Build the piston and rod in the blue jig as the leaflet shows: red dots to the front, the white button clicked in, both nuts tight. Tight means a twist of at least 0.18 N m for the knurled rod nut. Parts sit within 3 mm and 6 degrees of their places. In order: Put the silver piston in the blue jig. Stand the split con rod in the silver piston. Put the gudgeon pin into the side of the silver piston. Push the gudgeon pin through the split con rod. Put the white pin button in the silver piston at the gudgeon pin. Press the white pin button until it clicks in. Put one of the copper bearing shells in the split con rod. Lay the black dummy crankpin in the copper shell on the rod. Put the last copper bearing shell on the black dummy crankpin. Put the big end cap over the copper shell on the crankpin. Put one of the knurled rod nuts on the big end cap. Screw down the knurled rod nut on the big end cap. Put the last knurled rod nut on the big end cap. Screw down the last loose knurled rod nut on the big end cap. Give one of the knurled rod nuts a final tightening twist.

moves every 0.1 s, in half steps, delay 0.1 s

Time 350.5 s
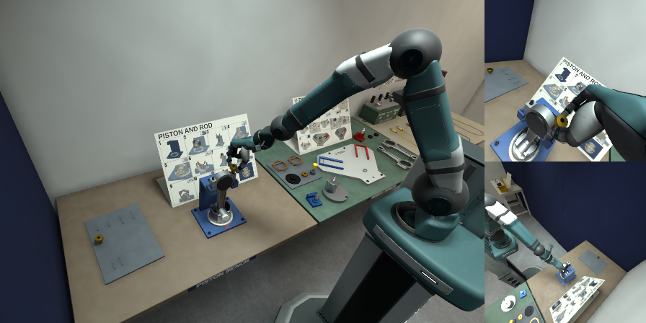C538 R508649436483598488429497570017t516525624i516569626m507545563e591534395

R511500489511482491500t499473500i500534497m500498507
R509498491509482489500t499480500i500523498m500500506
R509498491509482489500i500507500m499500505
R509498493511482489500i500497502
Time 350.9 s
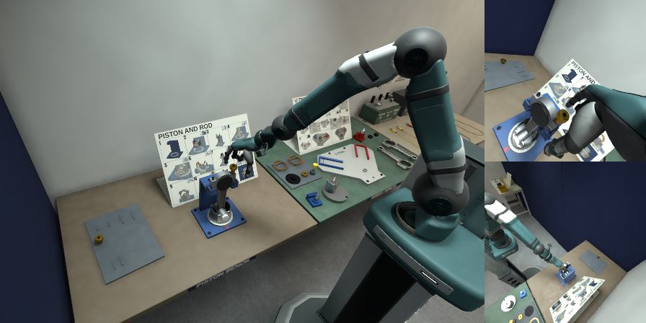C538 R511649434492599493420498560059t515498625i515601624m507543571e592533394

R511498493511482489500i500496501m500500502
R513498493509482491500
R515500493
R517500493
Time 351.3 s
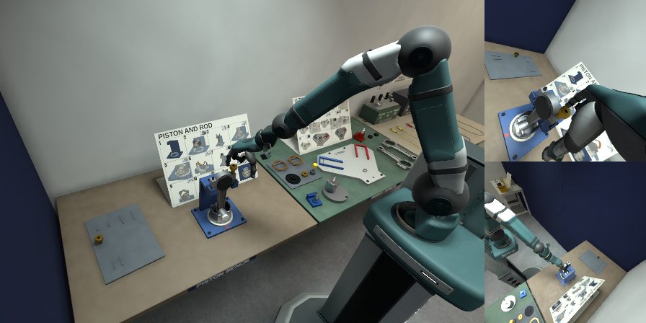C538 R514649433499600500413499549058t515497624i515596625m506543574e594532393

R516500499500500498500
R518500505500502498500
R520500506500504500500
R522500502i499495502
